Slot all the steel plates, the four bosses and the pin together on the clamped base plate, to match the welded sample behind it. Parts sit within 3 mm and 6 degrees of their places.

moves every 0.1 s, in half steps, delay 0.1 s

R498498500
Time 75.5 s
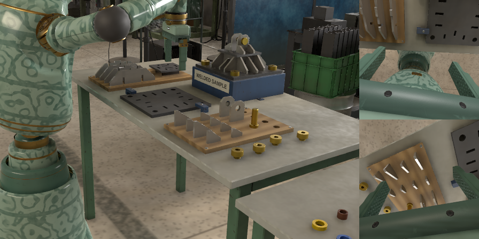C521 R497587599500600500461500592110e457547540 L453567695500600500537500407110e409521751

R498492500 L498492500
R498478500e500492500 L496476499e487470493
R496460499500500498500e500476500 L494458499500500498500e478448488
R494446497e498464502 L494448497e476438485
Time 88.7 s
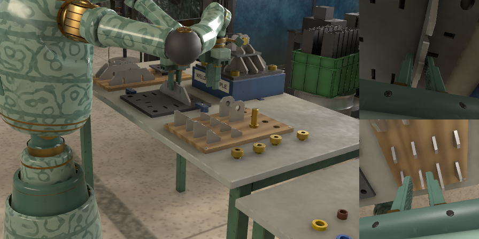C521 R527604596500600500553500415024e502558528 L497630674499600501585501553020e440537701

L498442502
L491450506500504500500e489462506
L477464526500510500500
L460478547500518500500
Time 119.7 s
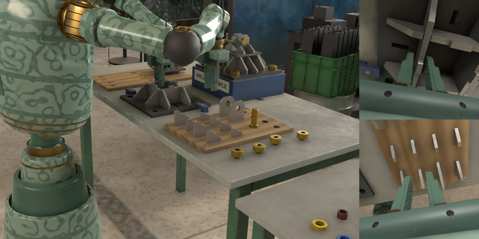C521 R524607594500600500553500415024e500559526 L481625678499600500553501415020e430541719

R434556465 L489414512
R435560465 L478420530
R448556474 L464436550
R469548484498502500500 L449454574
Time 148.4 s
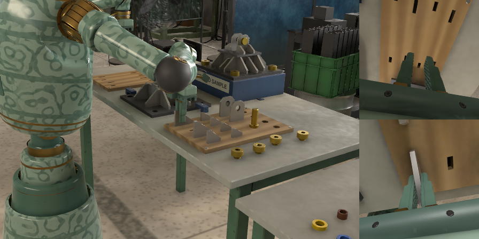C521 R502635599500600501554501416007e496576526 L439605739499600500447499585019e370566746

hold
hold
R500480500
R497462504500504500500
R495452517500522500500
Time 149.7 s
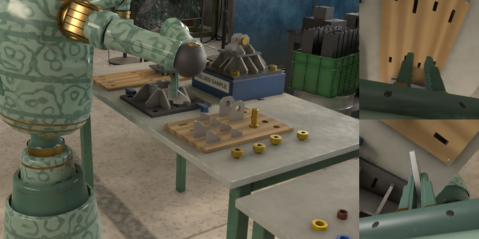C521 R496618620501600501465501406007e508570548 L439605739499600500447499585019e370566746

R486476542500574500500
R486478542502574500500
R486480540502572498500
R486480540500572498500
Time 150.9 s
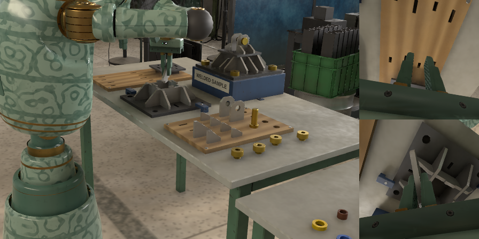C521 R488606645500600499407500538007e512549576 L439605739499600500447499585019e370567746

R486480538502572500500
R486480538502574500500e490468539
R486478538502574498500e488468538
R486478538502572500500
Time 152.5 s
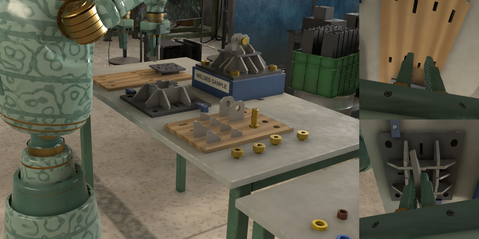C521 R475601683499600501578500562007e483515617 L439605739499600500447499585019e370567746

R499586516502522498500e467526546
R501602504e495554536
R500606498e501558529
R500586498e502552523
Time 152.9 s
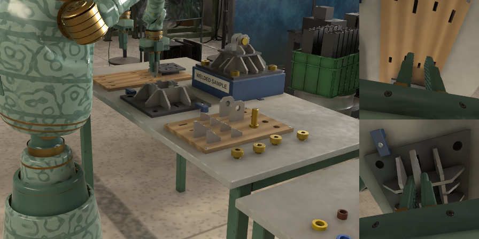C521 R475621686500600501584499554007e479524625 L439605739499600500447499585019e370567746

R499560496e504542513
R499530496e507524503
hold
hold
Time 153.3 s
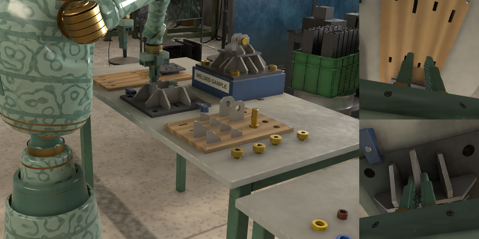C521 R475629685500600502584499554007e480530627 L439605739499600500447499585019e370567746

hold
R501504494
R502510490498502500500
R502514488
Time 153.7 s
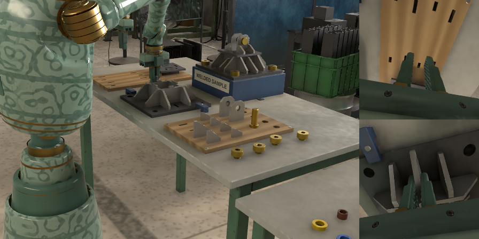C521 R475631684500600501584499554007e480530627 L439605739499600500447499585019e370567746

R502512490498500502500
R503510493
R503506496
R502504500
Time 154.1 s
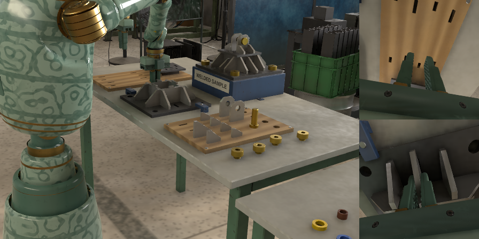C521 R476633683499600500584501554007e481532627 L439605739499600500447499585019e370567746

hold
R498502500
hold
R498500500
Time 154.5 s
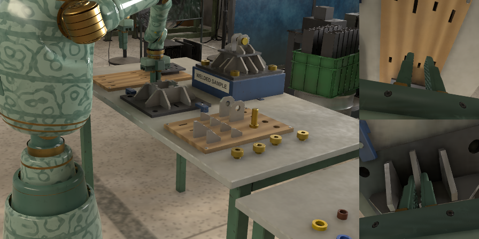C521 R476634683499600500584501554007e481533627 L439605739499600500447499585019e370567746

R500502500
R500508500
R498510500
R498506500
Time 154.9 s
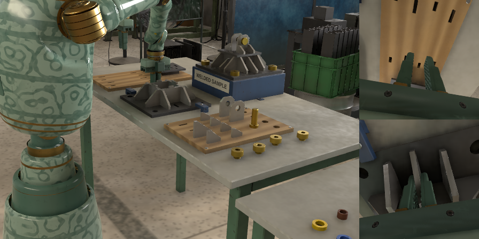C521 R476635683499600500584501554007e481534627 L439605739499600500447499585019e370567746

hold
hold
R498500500500500500512
hold
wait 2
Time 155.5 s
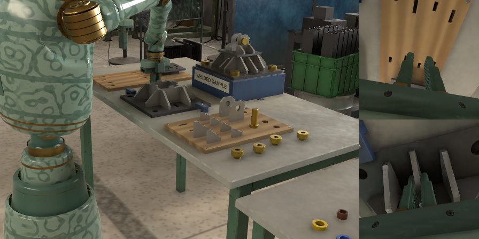C521 R476636683499600500584500554009e481534627 L439605739499600500447499585019e370567746

hold
hold
R500500498
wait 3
R500474500
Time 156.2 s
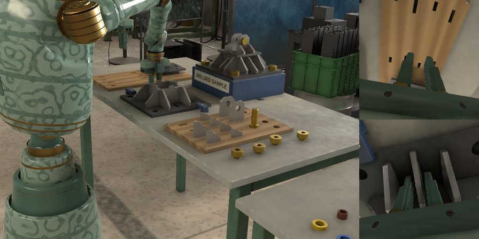C521 R476636683499600500584501554019e481534627 L439605739499600500447499585019e370567746

R500448500
R501424496
R502412492500498500500
R505414485500482500500
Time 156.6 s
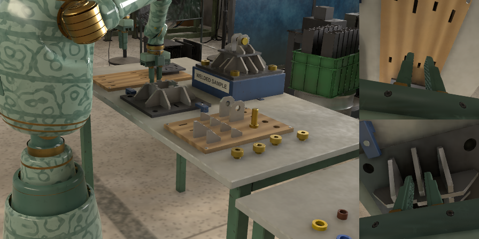C521 R476624683500600500584500554019e482524623 L439605739499600500447499585019e370567746

R509428473498462500500e530464453
R515442456498446502500e542474443
R521454443498438502500
R522468437498434500500
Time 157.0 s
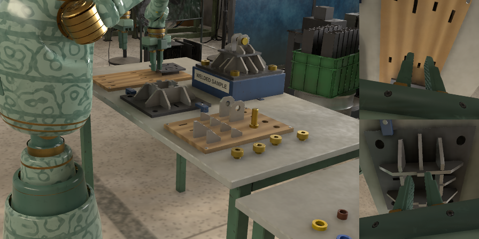C521 R479610676500600500564500577019e489517612 L439605739499600500447499585019e370567746

R522480437498430500500
R522490437498430502500
R522496439498430502500
R522500441498430502500
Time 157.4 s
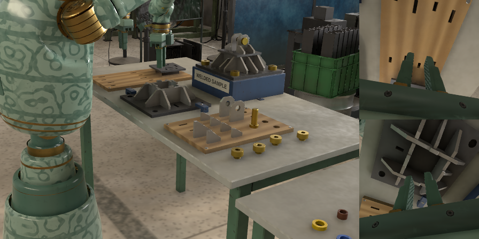C521 R484606663500600500519500598019e498518598 L439605739499600500447499585019e370567746

R521502443498428502503
R521506445498430500500
R519506447500430500500
R518506449498430502500
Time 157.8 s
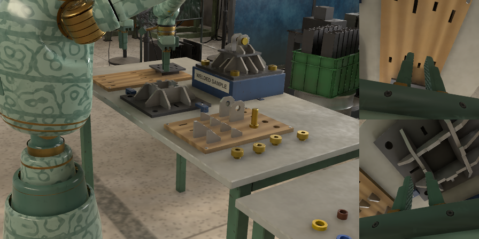C521 R488606651500600500468500595022e505522585 L439605739499600500447499585019e370567746

R518506450498430502500
R518508450498430500500
R518508450498430500500
R518506450498428500500
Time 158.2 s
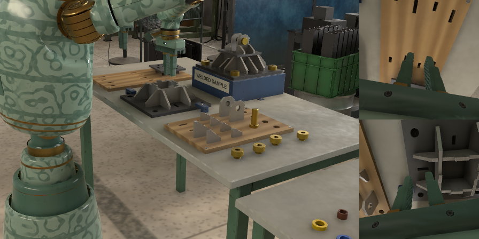C521 R492608641500600500425501566022e509528573 L439605739499600500447499585019e370567746

R515506452500428502500
R515506452500430502500
R517506452498430500500
R517506452498430500500
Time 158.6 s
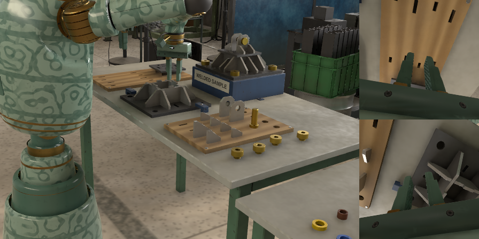C521 R496609631500600500402500520022e511534561 L439605739499600500447499585019e370567746

R517506452498428500500
R518506450498428500500
R516506450498430502500
R518506450500430502500
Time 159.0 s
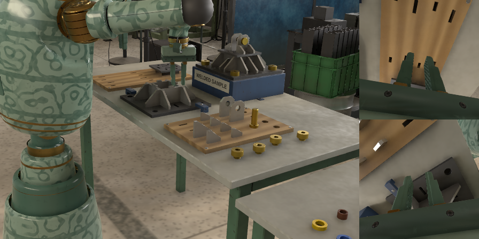C521 R500611621501600500405501469022e510540549 L439605739499600500447499585019e370567746

R518508450500428500500
R518506450500428500500
R518506449498430500500
R519506447498430500500
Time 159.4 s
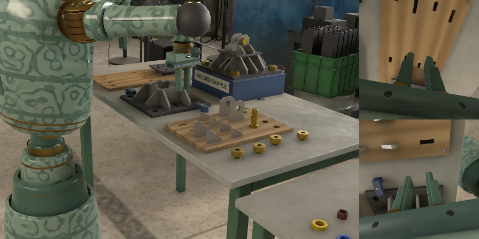C521 R504612610501600501433501426022e506545537 L439605739499600500447499585019e370567746

R519508445500428500500
R519508443500428502500
R520508441500430502500
R522508439500430500500
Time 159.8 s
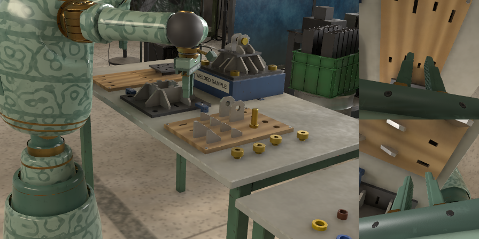C521 R509614599501600501478501402022e500549525 L439605739499600500447499585019e370567746

R523508435500428500500
R526508430500428500500
R526510428500432500500
R523514435500444500500
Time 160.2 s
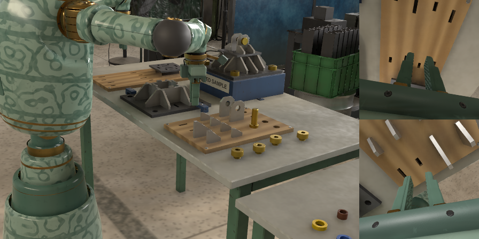C521 R514616585500600502529502404022e491551513 L439605739499600500447499585019e370567746

R516518448500458500500
R510528469498474500500
R504532489498488500500
R500522498
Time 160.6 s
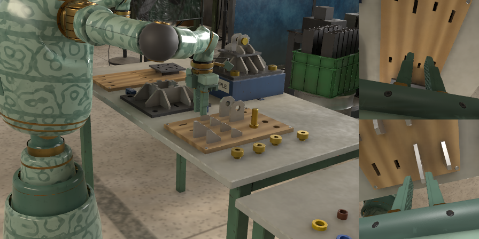C521 R517621576500600501554501416022e488552510 L439605739499600500447499585019e370567746

hold
hold
hold
R500524500
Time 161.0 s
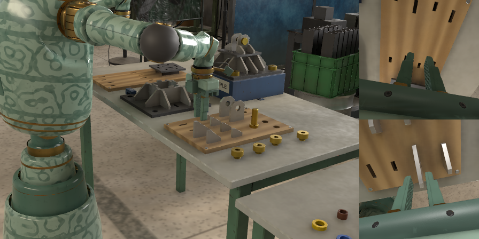C521 R517622576500600501554501416022e488553510 L439605739499600500447499585019e370567746

R500548500
R500558498
R500550500
R500530500
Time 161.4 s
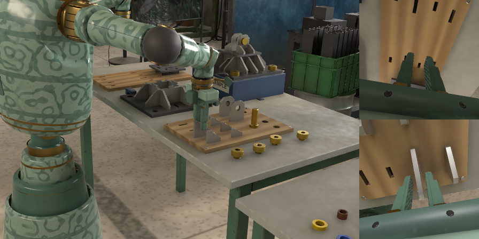C521 R518633576500600501554501416022e490555512 L439605739499600500447499585019e370567746

hold
hold
R500498500502500498477
hold
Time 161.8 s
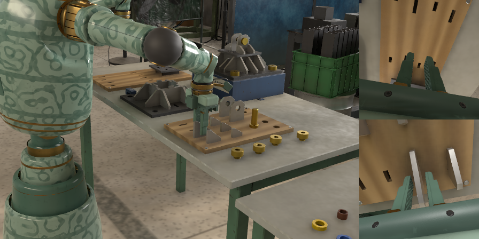C521 R518634576500600502554501416022e490555512 L439605739499600500447499585019e370567746

R498500500500500500500
hold
hold
hold
R498480500
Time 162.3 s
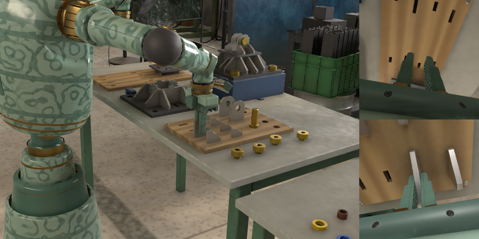C521 R518634576501600502554501416007e490555512 L439605739499600500447499585019e370567746

R500462502
R497452514500508500500
R492454531500516500500e514484511
R484468562500530500500e535488537
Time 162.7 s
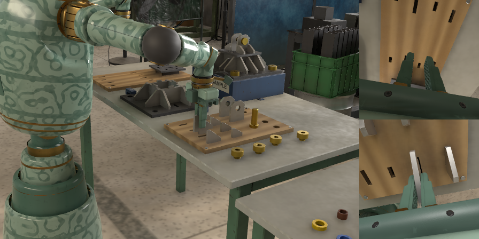C521 R517627578501600502551501414007e490553512 L439605739499600500447499585019e370567746

R479482588498542500500
R472492603498554500500
R471496608500564498500
R471498606500570498500
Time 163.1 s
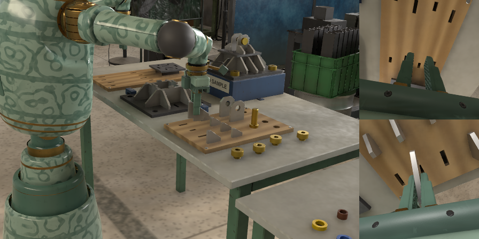C521 R512624596501600500520500402007e502552528 L439605739499600500447499585019e370567746

R472498601500570500500
R473496599502572500500
R473496599502572498500
R472496603502570498500
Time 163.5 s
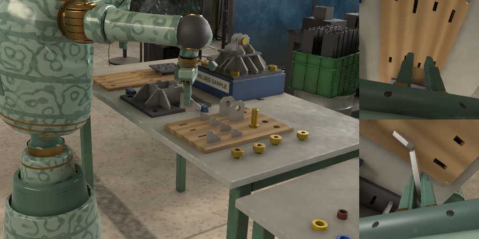C521 R506624617500600500469500405007e511551550 L439605739499600500447499585019e370567746

R471496606500568500500
R471498606502564500500
R472500603502558500500e497486609
R475510585502544500500
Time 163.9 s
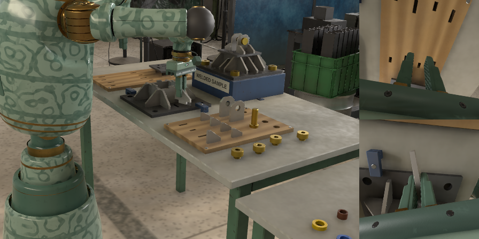C521 R500624640500600500429500430007e512548574 L439605739499600500447499585019e370567746

R484520562502530498500
R492532533502518500500
R498534512
R500524500500502500500
